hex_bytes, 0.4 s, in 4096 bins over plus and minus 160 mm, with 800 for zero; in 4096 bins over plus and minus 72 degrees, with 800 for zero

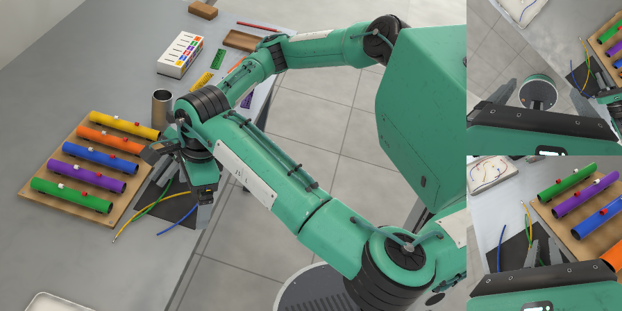R -68 955 927, -53 65 -55, -71 1 70, 18. L 17 744 678, 0 100 0, -32 0 95, 110. Camera 994, 8 68 73, 99 -12 0

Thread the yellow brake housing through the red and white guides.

7C7838840800800800D52800800800800800800000
